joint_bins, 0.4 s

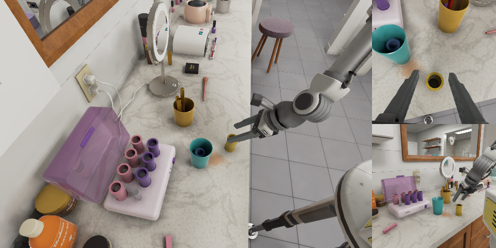R joints 26 58 46 135 27 -40 116, 444 162 961, 51 28 -81, 49 -87 0, 54. Torso joints 443. Camera 223 501 1484, 51 -34 -79, -54 -84 1

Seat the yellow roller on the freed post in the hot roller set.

128 140 123 124 119 123 127 173 128
